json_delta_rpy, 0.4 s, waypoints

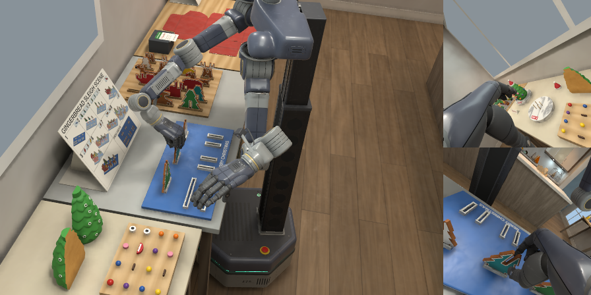R 354 172 898, -10 -2 -100, -97 24 9, 11, tips 15 29 124, 16 64 125, 7 44 71, -10 40 63, -22 40 57. L 233 698 1169, 39 27 -88, -73 -49 -48, 96, tips 15 12 123, 21 -106 124, 4 -106 125, -13 -107 122, -28 -104 102. Base. Camera 283 1578 2128, -6 -75 -66, -100 2 6

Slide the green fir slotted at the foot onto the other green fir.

{"right": {"position": {"x": -0.1, "y": -0.8, "z": 12.6}, "rotation": {"roll": -0.3, "pitch": -0.1, "yaw": -0.5}, "grip": 0.12, "thumb": {"thumb_x": 0.1, "thumb_y": -1.2, "thumb_z": -0.2}, "index": {"index_x": -0.2, "index_y": 0.3, "index_z": 0.0}, "middle": {"middle_x": -0.5, "middle_y": -0.1, "middle_z": 2.9}, "ring": {"ring_x": 0.0, "ring_y": -0.3, "ring_z": 2.6}, "little": {"little_x": 0.0, "little_y": 0.0, "little_z": 1.7}}, "left": {"position": {"x": 0.0, "y": 0.1, "z": -0.1}}}
